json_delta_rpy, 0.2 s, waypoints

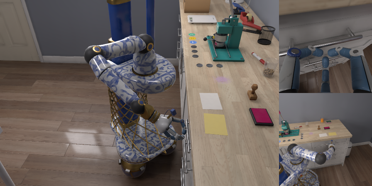R 553 -180 20, 75 44 -50, 22 -87 -43, 14, tips 0 -15 132, 13 8 132, -12 7 132. Camera 1035 -788 837, -64 48 -59, 62 78 -4

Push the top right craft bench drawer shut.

{"arm": {"position": {"x": -6.6, "y": -7.8, "z": -0.6}, "rotation": {"roll": -0.1, "pitch": 0.0, "yaw": -0.2}, "grip": 0.23, "thumb": {"thumb_x": 0.0, "thumb_y": -13.8, "thumb_z": 0.4}, "index": {"index_x": 10.2, "index_y": 5.6, "index_z": 0.0}, "middle": {"middle_x": -10.2, "middle_y": 5.6, "middle_z": 0.0}}}
